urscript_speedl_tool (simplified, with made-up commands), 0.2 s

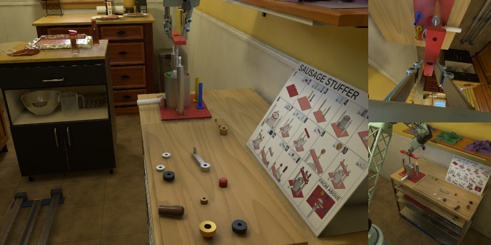R -30 199 1273, -10 75 66, -99 0 -14, 37. Base. Camera 1378, 0 41 91, 100 1 0

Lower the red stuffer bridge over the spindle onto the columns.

speedl(in_tool([0.044, -0.001, 0.054, 0.00, 0.00, 0.00]), a=5)
rq_move(215)
set_base([0.000, 0.000, 0.00])
